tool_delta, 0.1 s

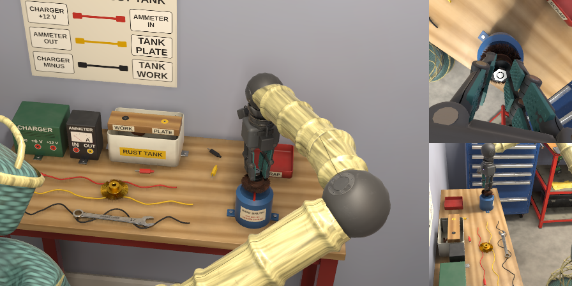R 141 1163 1339, -1 100 1, 96 0 29, 24. Camera 2111, 2 63 78, 100 -3 0

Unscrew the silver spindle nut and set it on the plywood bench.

R500499499500500554500
